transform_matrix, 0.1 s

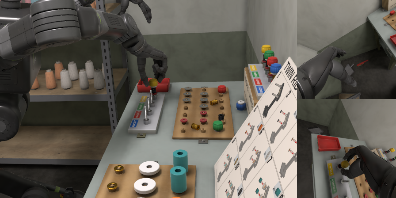R 483 -142 81, 3 1 -100, 82 57 3, 32, tips 15 23 124, 24 70 126, 6 70 125, -10 40 66, -21 39 59. L 468 252 196, 0 0 -100, -100 0 0, 96, tips 15 12 123, 21 -106 124, 4 -106 125, -13 -107 122, -28 -104 102. Base. Camera 362 -1309 508, 8 92 -39, 99 -12 -7
right matrix: -0.566 0.824 0.029 0.483 0.824 0.566 0.015 -0.142 -0.004 0.032 -0.999 0.081; gripper: 0.032; thumb: 0.015 0.023 0.124; index: 0.024 0.070 0.126; middle: 0.006 0.070 0.125; ring: -0.010 0.040 0.066; little: -0.021 0.039 0.059
left matrix: 0.001 -1.000 -0.002 0.468 -1.000 -0.001 -0.002 0.252 0.002 0.002 -1.000 0.196; gripper: 0.096; thumb: 0.015 0.012 0.123; index: 0.021 -0.106 0.124; middle: 0.004 -0.106 0.125; ring: -0.013 -0.107 0.122; little: -0.028 -0.104 0.102
base: 0.000 0.000 0.000

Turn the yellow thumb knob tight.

right matrix: -0.597 0.802 0.031 0.484 0.802 0.597 0.022 -0.143 -0.001 0.039 -0.999 0.081; ring: -0.010 0.040 0.065
left matrix: 0.001 -1.000 -0.003 0.468 -1.000 -0.001 -0.001 0.252 0.001 0.003 -1.000 0.196
